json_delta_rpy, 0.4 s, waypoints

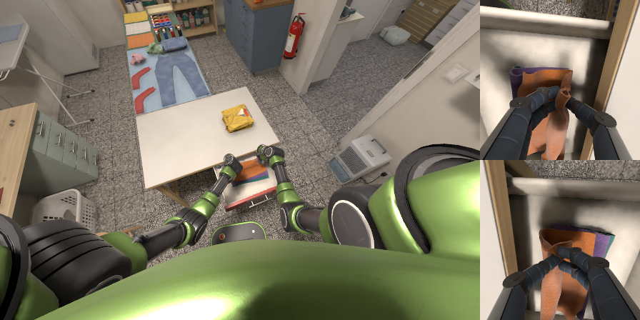R 550 -213 799, 7 5 -100, -92 -37 -9, 0, tips 0 -9 144, 12 4 146, -12 4 145. L 520 -19 798, 9 -2 -100, 98 20 8, 0, tips 0 10 145, 12 -7 147, -12 -7 147. Base. Head -9 63. Camera 96 -11 1743, 45 -7 -89, -15 -99 0

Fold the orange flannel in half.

{"right": {"position": {"x": -2.2, "y": -1.1, "z": 48.9}, "rotation": {"roll": 0.7, "pitch": -3.7, "yaw": 0.8}, "thumb": {"thumb_x": 0.0, "thumb_y": 24.2, "thumb_z": -14.8}, "index": {"index_x": 0.0, "index_y": -20.5, "index_z": -11.4}, "middle": {"middle_x": 0.0, "middle_y": -16.6, "middle_z": -8.7}}, "left": {"position": {"x": -1.7, "y": -0.5, "z": 48.2}, "rotation": {"roll": 0.7, "pitch": -3.6, "yaw": -0.1}, "thumb": {"thumb_x": 0.0, "thumb_y": -29.2, "thumb_z": -17.2}, "index": {"index_x": 0.0, "index_y": 23.3, "index_z": -12.6}, "middle": {"middle_x": 0.0, "middle_y": 23.1, "middle_z": -12.8}}, "base": {"forward": 0.0, "left": -0.1, "turn_left": 0.0}}
